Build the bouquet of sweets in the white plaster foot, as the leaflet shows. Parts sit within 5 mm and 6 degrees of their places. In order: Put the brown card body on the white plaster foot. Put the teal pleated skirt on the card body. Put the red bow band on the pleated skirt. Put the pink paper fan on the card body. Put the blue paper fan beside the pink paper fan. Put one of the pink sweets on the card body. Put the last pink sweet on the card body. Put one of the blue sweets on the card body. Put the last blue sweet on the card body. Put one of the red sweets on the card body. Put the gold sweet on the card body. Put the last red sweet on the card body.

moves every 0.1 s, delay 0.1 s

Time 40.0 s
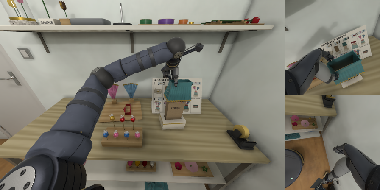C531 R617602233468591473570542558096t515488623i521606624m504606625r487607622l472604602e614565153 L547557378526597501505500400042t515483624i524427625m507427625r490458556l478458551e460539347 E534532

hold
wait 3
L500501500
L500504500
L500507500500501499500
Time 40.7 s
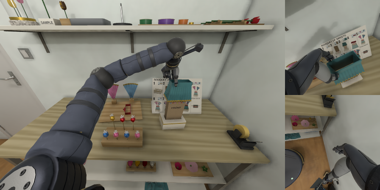C531 R617602233468591473570542558096t515488623i521606624m504606625r487607622l472604602e614565153 L548557378526597501505500400042t515483624i524427625m507427625r490458556l478458551e460539347 E534532

L499509501
L499509501t502477495m499512496r500499499
L500509501
L500509500
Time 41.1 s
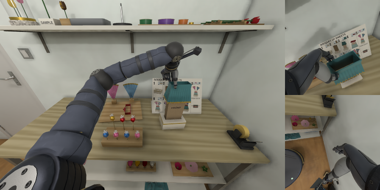C531 R617602233468591473570542558096t515488623i521606624m504606625r487607622l472604602e614565153 L547561379527596501504500400042t515483624i524427625m506427625r490458556l478458551e459541348 E534532

L500509500501500500500
L500508500
L500507500
L500505500
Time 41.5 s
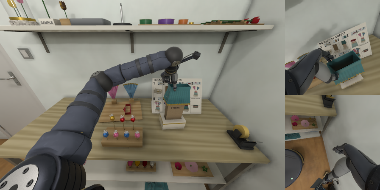C531 R617602233468591473570542558096t515488623i521606624m504606625r487607622l472604602e614565153 L548565379527596502504501400042t515483624i524427625m506427625r490457556l478458551e458544349 E534532

L500503500
hold
hold
hold
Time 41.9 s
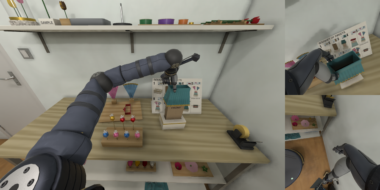C531 R617602233468591473570542558096t515488623i521606624m504606625r487607622l472604602e614565153 L548566379527596501504500400042t515483624i524427625m506427625r490457556l478458551e458544349 E534532

L499501500
L499503500
L500509500
L500516500e496506501
L500525500500500499500e493508501
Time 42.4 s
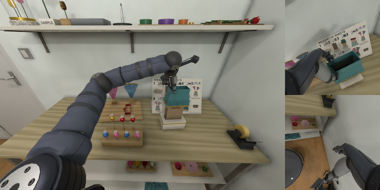C531 R617602233468591473570542558096t515488623i521606624m504606625r487607622l472604602e614565153 L548569379527596502504501400042t515483624i524427625m506427625r490457556l478458551e458545349 E534532

L500532499
L500535499
L500536500
L500535500
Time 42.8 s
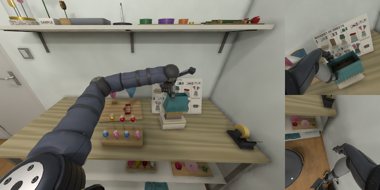C531 R617602233468591473570542558096t515488623i521606624m504606625r487607622l472604602e614565153 L548582379527596501504500400041t515483624i524427625m506427625r490457556l478458551e456550350 E534532

L500532500
L500527499
L499521499
L499514500
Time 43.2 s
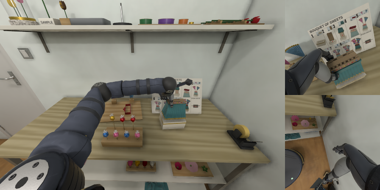C531 R617602233468591473570542558096t515488623i521606624m504606625r487607622l472604602e614565153 L548595378527596501504500400042t515483624i524426625m506427625r490457556l478458551e454557350 E534532

L500508500
L500504500e500499500
Le500498500
hold
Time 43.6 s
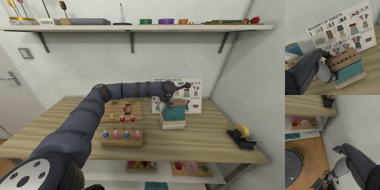C531 R617602233468591473570542558096t515488623i521606624m504606625r487607622l472604602e614565153 L548599379528596502504501400042t515484624i524426626m506427625r490457556l478458551e454559350 E534532

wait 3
Lt501482497i499508498m500509497
Lt500494499i500503499m500503499
Lt500501500i500499500m500499500
L500500500t500502500i500498500m500498500
Lt500503500i500497500m500497500
Lt500504500i500496500m500496500
Lt500510500i500489500m500488500r500502504l500501504
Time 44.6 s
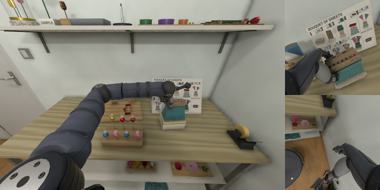C531 R617602233468591473570542558096t515488623i521606624m504606625r487607622l472604602e614565153 L548599379528596501504500400049t515487624i524423625m506423625r490457556l478458551e454559350 E534532

Lt500506500m500490500r500501503l500501503
Lr500502507l501502506
Lr500501504l500500503
Ll500500503
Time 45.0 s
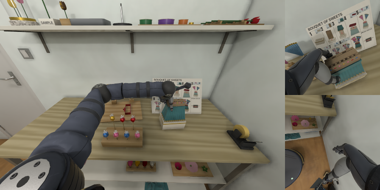C531 R617602233468591473570542558096t515488623i521606624m504606625r487607622l472604602e614565153 L548599379528596501504500400066t515494624i524413625m506413625r490459561l478460556e454559350 E534532

Lr500500502l500500502
Lr500500502
Lr500500502
Lr500500502l501500501
Lt500504500i500496500m500496500
L500499500t500507500i500493500m500493500
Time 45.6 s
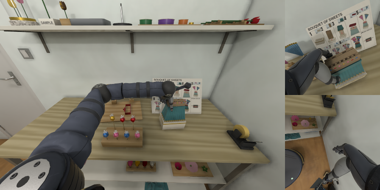C531 R617602233468591473570542558096t515488623i521606624m504606625r487607622l472604602e614565153 L548599379528596501504500400066t515494624i524413625m506413625r490460565l479460559e454559350 E534532

L499497500l500501501
L497491500
L495485500
L492478499500502500500
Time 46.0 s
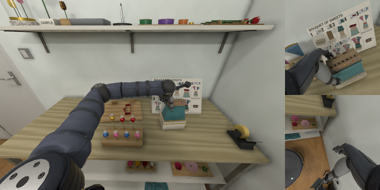C531 R617602233468591473570542558096t515488623i521606624m504606625r487607622l472604602e614565153 L547597378527596501504500400080t515501624i524406625m506406625r490460566l479461560e454558350 E534532

L488474499500505499500
L484475500499508499500
L480476502499511500500e475491496
L476479504499514500500e469493494
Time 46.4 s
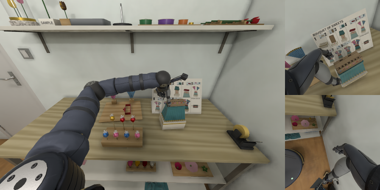C531 R617602233468591473570542558096t515488623i521606624m504606625r487607622l472604602e614565153 L541586378528596498495500400080t515501624i524406625m506406625r490460566l479461560e448555350 E534532

L474482505500517499500e465497492
L472487507500518499500
L471491509500518499500
L470496511501518499500
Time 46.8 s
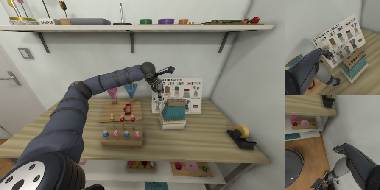C531 R617602233468591473570542558096t515488623i521606624m504606625r487607622l472604602e614565153 L530579381528596491471500404080t515501624i524406625m506406625r490460566l479461560e434553347 E534532

L470501513501519499500
L469506515502519500500
L469510516503518500500
L468515517503518500500
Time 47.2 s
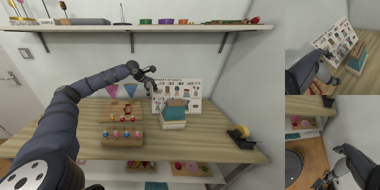C531 R617602233468591473570542558096t515488623i521606624m504606625r487607622l472604602e614565153 L517580387525596486445502416080t515501624i524406625m506406625r490460566l479461560e421557342 E534532

L468518519503518501500
L468522520504518501500
L468525521504518501500
L468528521505518502500
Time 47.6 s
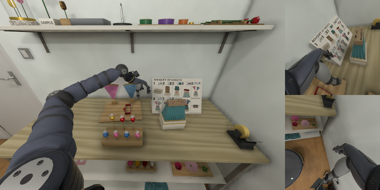C531 R617602233468591473570542558096t515488623i521606624m504606625r487607622l472604602e614565153 L503589395521597485425505434080t515501624i524406625m506406625r490460566l479461560e414561339 E534532

L468529521506518502500e499505500
L467531521506518503500
L467532522506518504500
L468534521506518504500
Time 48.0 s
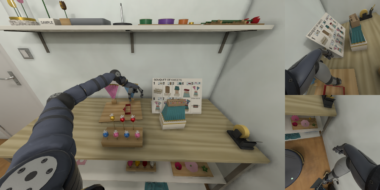C531 R617602233468591473570542558096t515488623i521606624m504606625r487607622l472604602e614565153 L489601405514598488410507456080t515501624i524406625m506406625r490460566l479461560e414563338 E534532

L468535520506517505500
L468533518507516505500
L470531516507515505500
L476524513506512505500
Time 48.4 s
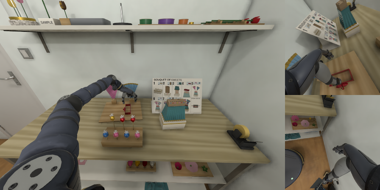C531 R617602233468591473570542558096t515488623i521606624m504606625r487607622l472604602e614565153 L475616414505600495402504480080t515501624i524406625m506406625r490460566l479461560e419568341 E534532

L483517509504509504500
L490510505503506503500
L495505502
hold
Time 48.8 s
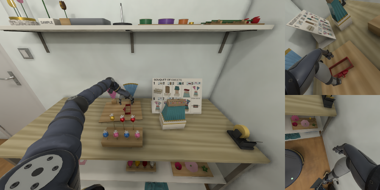C531 R617602233468591473570542558096t515488623i521606624m504606625r487607622l472604602e614565153 L469623417501600500400501492080t515501624i524406625m506406625r490460566l479461560e425571343 E534532

L499500500
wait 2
L500501500
L500503500
L500507500
